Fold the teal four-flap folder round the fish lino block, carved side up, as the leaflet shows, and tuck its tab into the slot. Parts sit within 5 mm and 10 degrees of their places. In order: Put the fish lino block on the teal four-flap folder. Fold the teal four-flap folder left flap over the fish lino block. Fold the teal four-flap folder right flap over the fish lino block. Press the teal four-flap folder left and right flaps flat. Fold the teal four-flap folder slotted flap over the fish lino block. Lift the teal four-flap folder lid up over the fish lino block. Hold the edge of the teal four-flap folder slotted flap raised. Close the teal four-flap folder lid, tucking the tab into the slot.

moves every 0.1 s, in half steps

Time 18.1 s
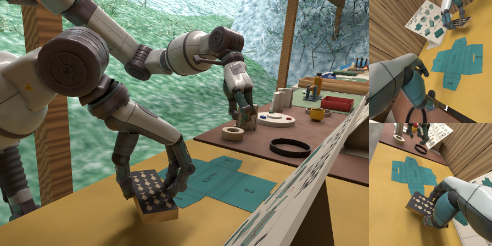C517 R488567373499600501595500530053t522521653i530593655m506594654e360552367 L542556452519598494483509598030t523477634i524407636m509446593e458530563

R550498567497540499500e526484491
R550500569499540498500e534480494
R551500571499540498500e541480502
R551500571499542498500e549490529
R551500571499542498500
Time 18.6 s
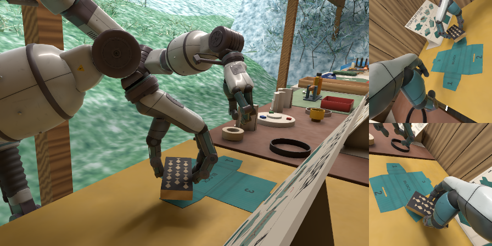C517 R501566390500600500600500494053t522521653i530593655m506594654e370548367 L542556452519598495483509598030t523477634i524407636m509446593e458530563

R550502574500540500500
R551500571499540498500
R551500571497540499500
R548502570497542499500e563484564
R546508564498540501500e563468535
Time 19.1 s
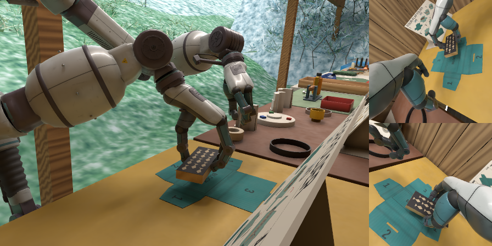C517 R513567408500600501591501459053t522521653i530593655m506594654e385548387 L542556452519598495483509598030t523477634i524407636m509446593e458530563

R540518554497538499500e560460513
R529538539497524499500e540464492
R517550524e523470475
R506540506500502500500e508482474
hold
